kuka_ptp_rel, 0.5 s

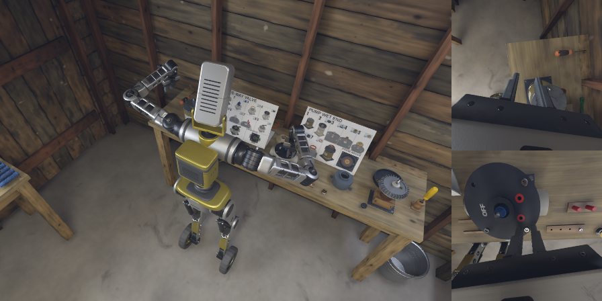R joints 46 56 -49 99 -113 96 22, 439 -315 115, 0 0 -100, 21 -98 0, 17. L joints 121 87 -105 103 -107 103 83, 380 531 313, 12 36 -93, 95 -32 0, 32. Torso joints 464. Base. Camera -701 -493 1352, 58 32 -75, 50 -86 2

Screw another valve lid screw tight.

R: PTP_REL {A1 4.01, A2 1.65, A3 -5.77, A4 -0.13, A5 2.54, A6 -2.62, A7 -60.53}
